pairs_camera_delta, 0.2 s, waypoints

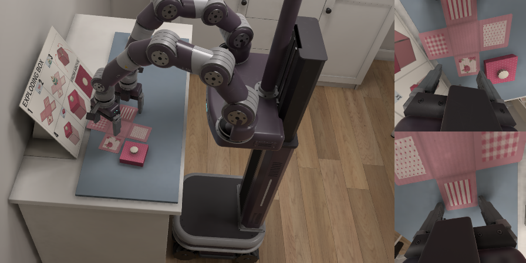R -272 -99 1753, -9 64 76, -97 -24 8, 85. L -329 -23 1598, -10 64 76, 82 48 -30, 85. Base. Camera 1315, 9 -64 -76

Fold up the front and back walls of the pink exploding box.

R: position x=+0 y=+0 z=+0 rotation rx=+0.0 ry=-0.2 rz=+0.2 | L: position x=+0 y=+0 z=+0 | base forward=+0 left=+0 turn_left=+0.0
